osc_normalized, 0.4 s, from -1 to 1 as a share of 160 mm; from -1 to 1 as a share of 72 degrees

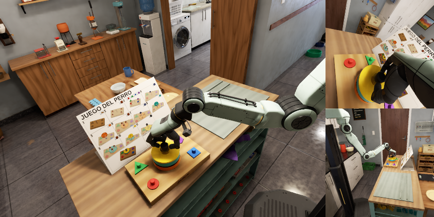R 668 238 1012, 0 -1 -100, 98 22 0, 22, tips 22 27 129, 22 84 131, 8 53 88, -13 49 77. Base. Camera 388 665 1590, 42 -69 -59, -89 -43 -13

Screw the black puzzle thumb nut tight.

[0.010, 0.007, -0.001, -0.001, -0.003, 0.397, 0.61, 0.000, 0.000, 0.000, 0.000, 0.000, 0.000, 0.000, 0.000, 0.000, 0.000, 0.000, 0.000, 0.000, 0.000, 0.000]
